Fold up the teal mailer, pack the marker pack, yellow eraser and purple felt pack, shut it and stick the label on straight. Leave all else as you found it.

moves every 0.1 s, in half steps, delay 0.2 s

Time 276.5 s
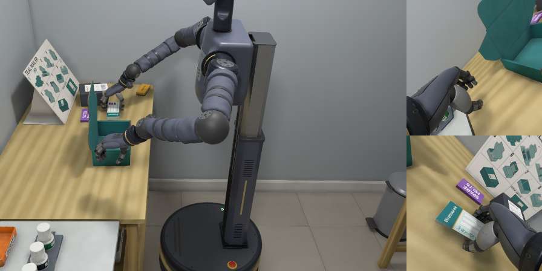C533 R399766711500600500401500484066t515504625i521584625m504586625r488587621l473582611e482686760 L427729557480598506595521475039t515480625i521426625m505426625r487425622l472424609e512653497

Rt500504500i500495500m500495500r500495500
Rt500504500i500495500m500495500r500495500
Rt500499500i500501500m500495500r500495500
Rt500501500i500499500m499500500r500494500
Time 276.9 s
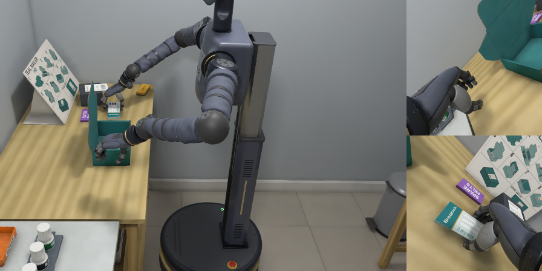C533 R399766711500600500401500484057t515508625i521579625m504580625r488580621l472590609e482686760 L427729557480598506595521475039t515480625i521426625m505426625r487425622l472424609e512653497

Rt500507500i500498500r500496500
Rt500513499i500494499m500500499r500499500
Rt500513499m501498499r500498500
Rt500512499i500493499m501496499
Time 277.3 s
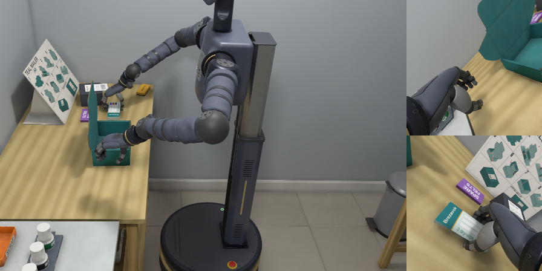C533 R399766711500600500401500484056t515507625i521578625m504578625r487576622l472590609e482686760 L427729557480598506595521475039t515480625i521426625m505426625r487425622l472424609e512653497

Ri500492499r500497499
Rm500496500
hold
Rt499512499
hold
R501496498
R508482496
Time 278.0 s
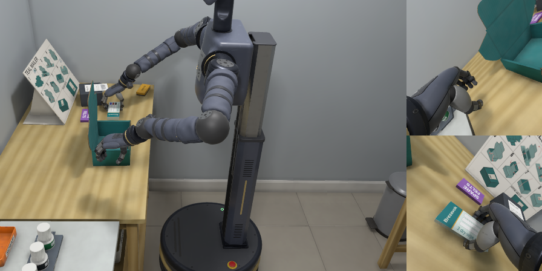C533 R399766711500600500401500484053t516509624i521577625m504577625r487576621l472590609e482686760 L427729557480598506595521475039t515480625i521426625m505426625r487425622l472424609e512653497

R515464488
R522446474e505474513
R526436457e500476510
R526440436e491494499
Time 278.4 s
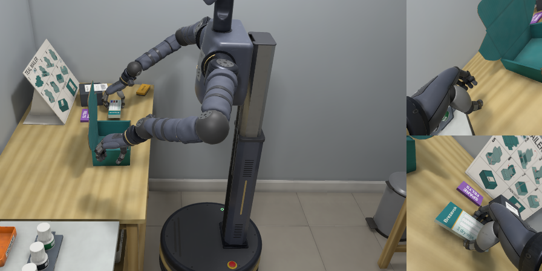C533 R401761709500600500401500484053t515509624i521577625m504577625r487576621l472590609e483684762 L427729557480598506595521475039t515480625i521426625m505426625r487425622l472424609e512653497

R524448415
R522452404500502500500
R519454404
R520458402
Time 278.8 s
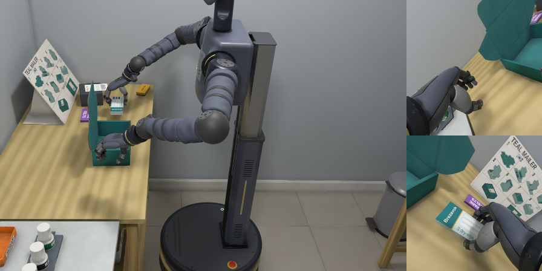C533 R407748694500600500401500485053t515509624i521577625m504577625r487576621l472590609e481683761 L427729557480598506595521475039t515480625i521426625m505426625r487425622l472424609e512653497

R520460402
R520468400500502500500e443540438
R517478396
R517488393
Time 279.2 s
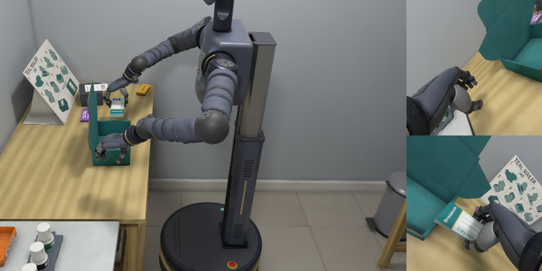C533 R411739674500600500401500486053t515509624i521577625m504577625r487576621l472590609e473692752 L427729557480598506595521475039t515480625i521426625m505426625r487425622l472424609e512653497

R515498392
R514504394
R513506395e460530403
R513506398e466524404
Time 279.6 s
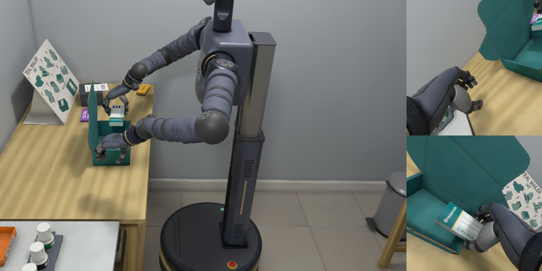C533 R415738650500600500401500487053t515509624i521577625m504577625r487576621l472590609e461702734 L427729557480598506595521475039t515480625i521426625m505426625r487425622l472424609e512653497

R511506406t501512499r501498500e475520408
R498504431498502499500e483510433
R485502461
R486500485500500500500
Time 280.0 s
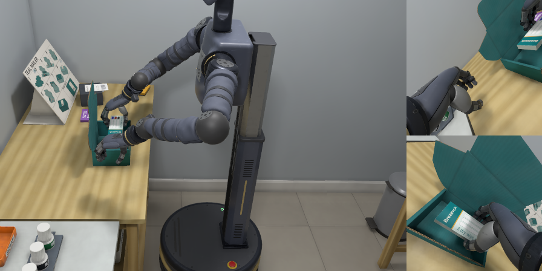C533 R417739629500600500401500487053t516509624i521577625m504577625r488576621l472590609e454708714 L427729557480598506595521475039t515480625i521426625m505426625r487425622l472424609e512653497

hold
hold
R502500501
hold
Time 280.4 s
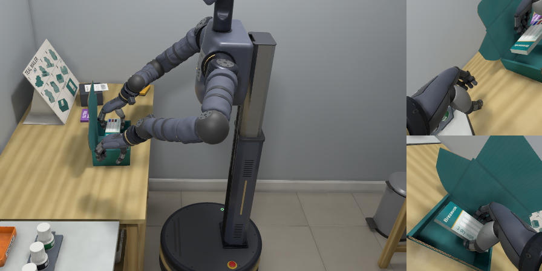C533 R415739626500600500401500487053t516509624i521577625m504577625r488576621l472590609e452707708 L427729557480598506595521475039t515480625i521426625m505426625r487425622l472424609e512653497

hold
hold
R497506515
R492516526
R493540522
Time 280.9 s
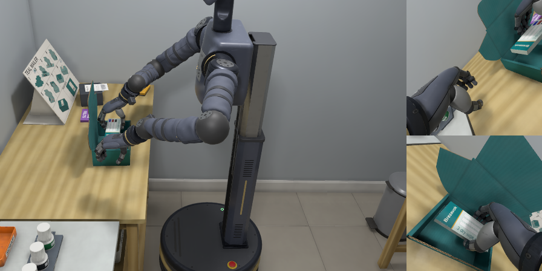C533 R415739626500600500401500487053t516509624i521577625m504577625r488576621l472590609e452708708 L427729557480598506595521475039t515480625i521426625m505426625r487425622l472424609e512653497

R497564508
R502576501
R501574498e519516503
R500562500
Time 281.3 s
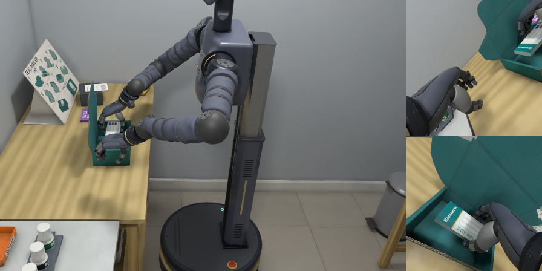C533 R414748630500600500401500487053t516509624i521577625m504577625r488576621l472590609e456710712 L427729557480598506595521475039t515480625i521426625m505426625r487425622l472424609e512653497

R502550501t499512499m499497499
R502536501
R500524500
R500512500
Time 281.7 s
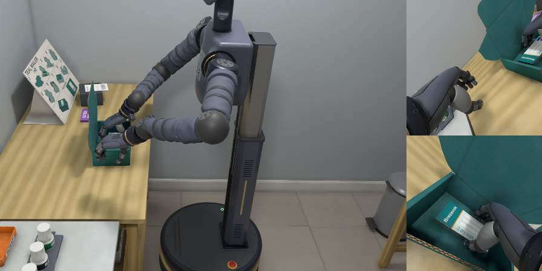C533 R414761630500600500401500487053t516509624i521577625m504577625r488576621l472590609e459713712 L427729557480598506595521475039t515480625i521426625m505426625r487425622l472424609e512653497

R500504500
hold
hold
Rt500509500i500495500m500498500
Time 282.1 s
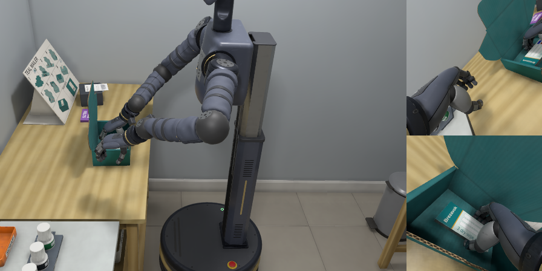C533 R414765630500600500401500487053t516509624i521577625m503577625r488576621l472590609e460714712 L427729557480598506595521475039t515480625i521426625m505426625r487425622l472424609e512653497

Rt500503500i500498500m500499500r500499500
Rt500499500i500501500m500501500r500501500l500501500
Rt500498500i500502500m500502500r500502500l500502499
Rt500497500i500504500m500504500r500504500l500504499
Rt500496500i500504500m500505500r500505500l500505498
Rt500490500i500514500m500514500r500516500l500510496
Ri500514500m501515500r500516500l500509496
